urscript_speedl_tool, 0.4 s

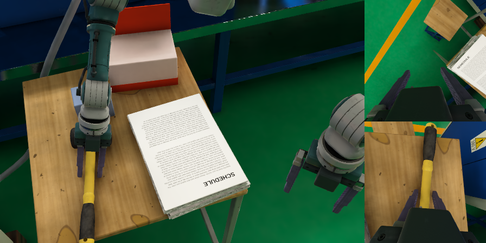R -234 826 471, -20 93 -32, -96 -24 -10, 36. L 238 636 311, 0 100 0, -89 0 45, 80. Camera 848, 0 80 61, 100 0 0

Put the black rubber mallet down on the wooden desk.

speedl(in_tool([0.003, 0.003, -0.034, 0.00, 0.00, 0.00]), a=5) # right
rq_move(140) # right
speedl(in_tool([0.000, 0.000, 0.000, 0.00, 0.00, 0.00]), a=5) # left
rq_move(0) # left
